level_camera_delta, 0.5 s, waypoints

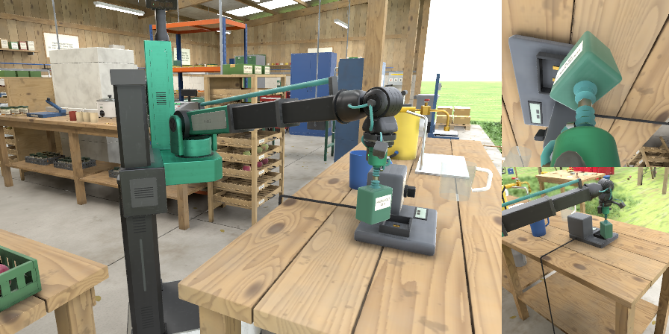R 287 243 776, 0 100 0, -100 0 7, 0. Camera 393, 0 24 97, 100 0 0

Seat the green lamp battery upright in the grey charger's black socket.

R571503534500443499500
